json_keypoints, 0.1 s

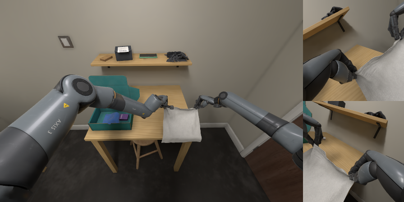R 689 -310 895, 9 39 -92, 92 31 22, 0, tips 15 42 123, 24 49 125, 6 51 125, -13 48 121. L 689 -95 895, 17 -22 -96, -95 23 -22, 0, tips 13 -43 123, 24 -49 125, 6 -52 127, -13 -47 121. Base. Head 0 42. Camera 134 0 1451, 74 0 -67, 0 -100 0
{"right": {"points": [678.5, -356.4, 1005.1, 679.8, -313.1, 892.8, 698.2, -306.8, 897.2], "thumb": [14.7, 41.9, 123.4], "index": [23.7, 49.3, 124.6], "middle": [5.6, 50.5, 125.1], "ring": [-12.6, 47.9, 121.2]}, "left": {"points": [668.5, -68.4, 1010.5, 679.1, -92.8, 893.1, 698.1, -97.3, 897.5], "thumb": [12.9, -43.1, 122.8], "index": [23.7, -49.2, 124.5], "middle": [5.6, -52.4, 127.3], "ring": [-12.6, -47.1, 121.4]}, "base": [0.0, 0.0, 0.000], "head": [0.000, 0.734]}

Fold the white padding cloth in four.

{"right": {"points": [684.6, -356.3, 1002.9, 686.0, -313.2, 890.5, 704.5, -307.0, 894.9], "thumb": [20.2, 69.7, 110.3], "index": [21.8, 32.2, 116.5], "middle": [5.6, 39.6, 119.8], "ring": [-13.1, 48.1, 121.2]}, "left": {"points": [674.5, -67.6, 1008.3, 685.3, -91.9, 890.9, 704.3, -96.4, 895.2], "thumb": [20.5, -70.7, 109.8], "index": [21.8, -31.5, 116.2], "middle": [5.6, -38.5, 119.9], "ring": [-13.1, -47.0, 121.4]}, "base": [-0.1, 0.0, 0.000], "head": [-0.002, 0.733]}
